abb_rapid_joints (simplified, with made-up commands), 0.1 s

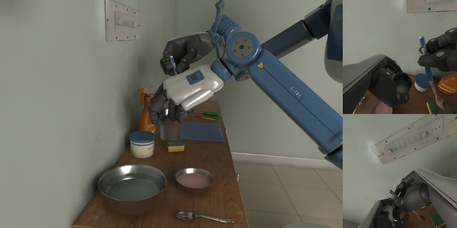R joints 49 23 -58 116 23 -65 111, 714 156 321, 14 84 -52, 97 -22 -10, 4, tips 21 52 177, 34 78 177, 9 77 178, -14 60 80, -31 60 72. L joints 15 28 -15 124 16 -83 71, 713 222 186, 28 -45 -85, -85 -53 0, 64, tips 22 -22 177, 33 -108 178, 9 -107 178, -14 -61 80, -31 -60 73. Torso joints 452. Camera 634 939 413, 10 -95 -29, -99 -12 4
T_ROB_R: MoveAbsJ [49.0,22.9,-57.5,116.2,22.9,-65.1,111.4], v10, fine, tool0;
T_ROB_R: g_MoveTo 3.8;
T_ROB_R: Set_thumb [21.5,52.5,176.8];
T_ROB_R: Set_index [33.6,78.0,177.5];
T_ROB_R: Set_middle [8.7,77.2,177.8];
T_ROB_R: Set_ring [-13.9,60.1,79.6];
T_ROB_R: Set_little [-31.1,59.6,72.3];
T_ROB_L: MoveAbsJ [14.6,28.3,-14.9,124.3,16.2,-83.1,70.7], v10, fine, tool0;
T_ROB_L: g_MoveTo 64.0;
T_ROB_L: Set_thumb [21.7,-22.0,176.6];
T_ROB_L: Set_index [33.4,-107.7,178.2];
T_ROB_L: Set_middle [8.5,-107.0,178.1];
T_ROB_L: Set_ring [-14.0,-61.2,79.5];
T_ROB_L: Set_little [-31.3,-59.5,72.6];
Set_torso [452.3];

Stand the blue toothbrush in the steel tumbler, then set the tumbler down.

T_ROB_R: MoveAbsJ [45.7,19.8,-54.0,113.9,18.3,-61.0,116.7], v200, fine, tool0;
T_ROB_R: g_MoveTo 0.0;
T_ROB_R: Set_thumb [23.2,70.6,170.8];
T_ROB_R: Set_index [31.5,70.6,174.4];
T_ROB_R: Set_middle [8.1,68.7,173.7];
T_ROB_R: Set_ring [-14.1,60.4,79.3];
T_ROB_R: Set_little [-30.6,59.6,72.3];
T_ROB_L: MoveAbsJ [14.6,28.3,-14.9,124.4,16.2,-83.2,70.7], v10, fine, tool0;
T_ROB_L: g_MoveTo 49.5;
T_ROB_L: Set_thumb [22.8,-40.2,173.8];
T_ROB_L: Set_index [32.5,-98.2,177.0];
T_ROB_L: Set_middle [8.6,-97.7,176.0];
T_ROB_L: Set_ring [-14.2,-61.6,79.2];
T_ROB_L: Set_little [-30.8,-59.5,72.7];
